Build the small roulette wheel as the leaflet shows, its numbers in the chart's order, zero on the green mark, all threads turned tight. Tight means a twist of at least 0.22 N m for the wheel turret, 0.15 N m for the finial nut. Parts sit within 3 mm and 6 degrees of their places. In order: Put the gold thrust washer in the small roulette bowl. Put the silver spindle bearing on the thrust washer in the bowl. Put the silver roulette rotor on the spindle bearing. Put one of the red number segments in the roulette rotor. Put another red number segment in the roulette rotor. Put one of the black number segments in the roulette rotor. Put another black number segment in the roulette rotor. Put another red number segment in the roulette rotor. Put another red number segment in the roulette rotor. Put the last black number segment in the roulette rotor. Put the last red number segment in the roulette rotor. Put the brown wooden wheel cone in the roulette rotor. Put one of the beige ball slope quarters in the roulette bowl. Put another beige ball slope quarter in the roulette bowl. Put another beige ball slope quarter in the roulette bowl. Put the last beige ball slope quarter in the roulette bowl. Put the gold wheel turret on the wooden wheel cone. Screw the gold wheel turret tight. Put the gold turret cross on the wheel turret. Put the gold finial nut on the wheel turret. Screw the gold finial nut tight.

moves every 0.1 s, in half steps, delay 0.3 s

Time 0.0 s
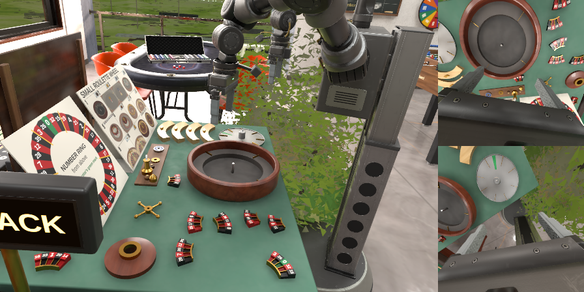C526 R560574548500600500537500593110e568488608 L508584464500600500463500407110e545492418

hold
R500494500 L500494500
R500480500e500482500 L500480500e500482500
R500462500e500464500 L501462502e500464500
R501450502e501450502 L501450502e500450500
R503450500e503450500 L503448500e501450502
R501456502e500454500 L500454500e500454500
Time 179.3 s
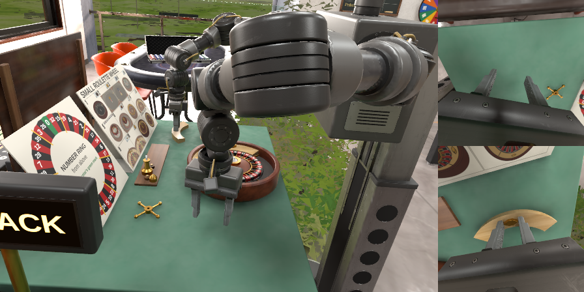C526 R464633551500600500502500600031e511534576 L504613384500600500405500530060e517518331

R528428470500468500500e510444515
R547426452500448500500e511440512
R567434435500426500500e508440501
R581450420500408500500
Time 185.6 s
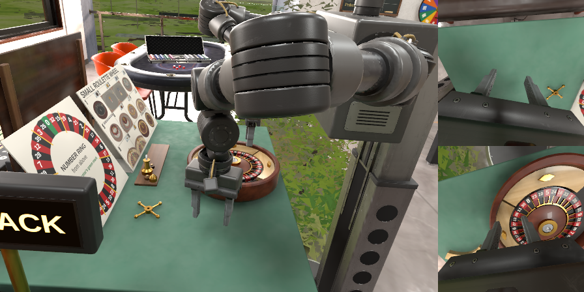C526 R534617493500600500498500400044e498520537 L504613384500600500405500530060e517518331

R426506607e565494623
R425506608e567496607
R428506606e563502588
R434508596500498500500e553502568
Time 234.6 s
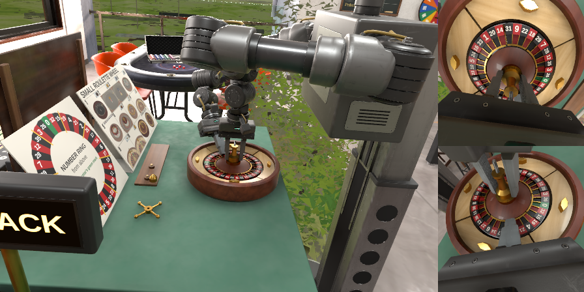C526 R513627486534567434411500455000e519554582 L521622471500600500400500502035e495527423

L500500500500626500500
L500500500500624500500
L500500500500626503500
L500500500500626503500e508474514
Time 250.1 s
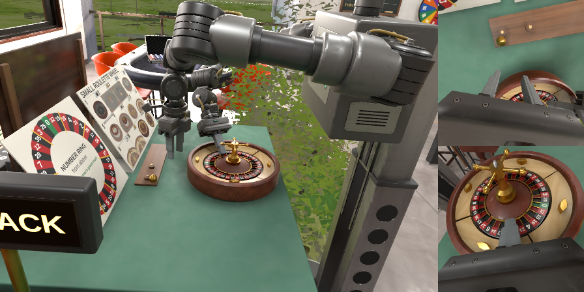C526 R513626486535567434412500453000e519554581 L472616459501600500537499593044e492521408

L477524495
L489520498500498500500
L497516500
hold
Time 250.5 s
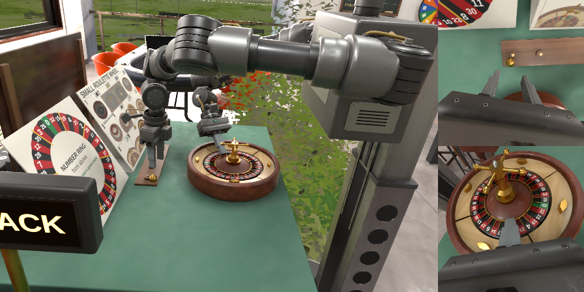C526 R513626486535567434412500453000e519554581 L460622456500600500526500597044e492527411

hold
hold
L497506500500500500493
L496514498
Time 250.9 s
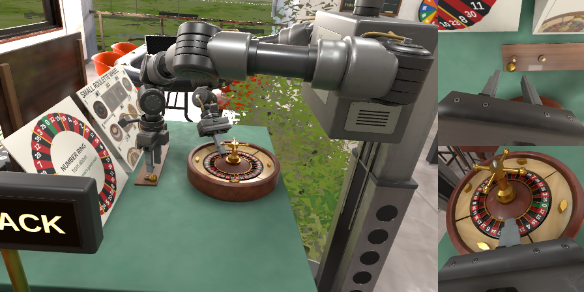C526 R513626486535567434412500453000e519554581 L458625456500600500525500597044e492529412

L495530496
L492540496
L495544496
L497538500
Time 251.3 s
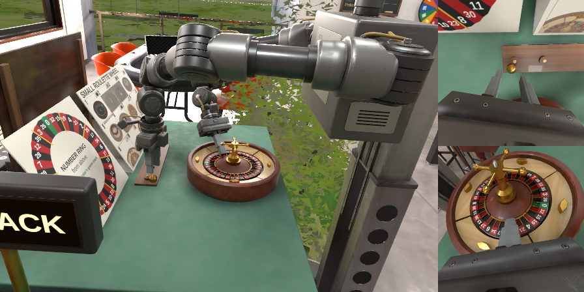C526 R513626486535567434412500453000e519554581 L458627456500600500525500597037e492530412

L500530500
L500518500
L500510500
hold
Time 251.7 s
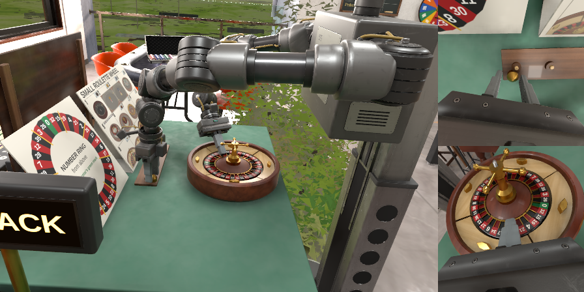C526 R513626486535567434412500453000e519554581 L457635455500600500525500597037e493536414

hold
hold
L500498500500500500463
hold
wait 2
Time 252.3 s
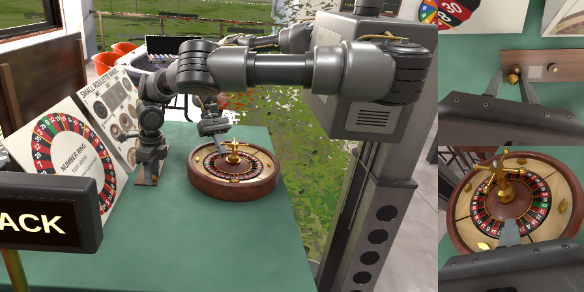C526 R513626486535567434412500453000e519554581 L457637455500600500525500597037e493538415

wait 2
L500496500
L500490500
L501476502
L503464500
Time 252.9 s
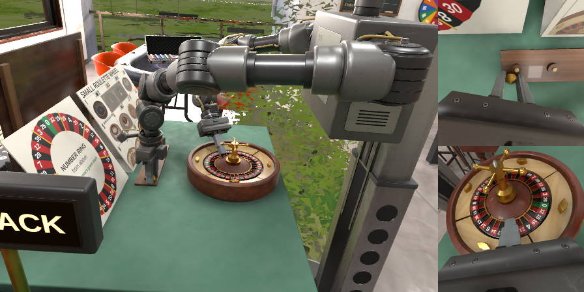C526 R513626486535567434412500453000e519554581 L457637455500600500525500597023e493538415

L514452502500498500500
L532448507500494500500
L555444515500492500500e496452473
L576442520500490500500e497448472
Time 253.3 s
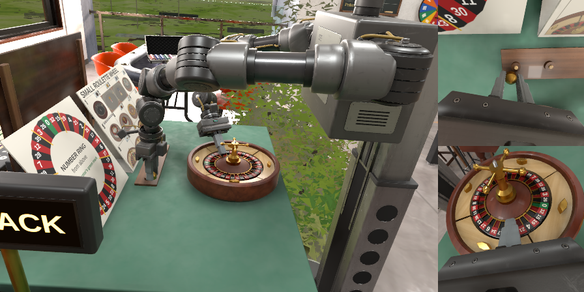C526 R513626486535567434412500453000e519554581 L457634455500600500525500597023e493535414

L593440524500488500500e499454478
L606440525499488498500
L611440529499486498500e504450499
L615444531500486497500e508444511
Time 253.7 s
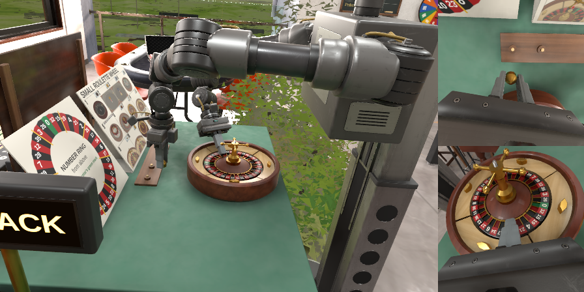C526 R513626486535567434412500453000e519554581 L467622458499600500520500598023e492526408

L618444531500484497500e511448522
L617446530499486498500e517440537
L607448527499486498500e520440542
L598454524499488498500e519450540
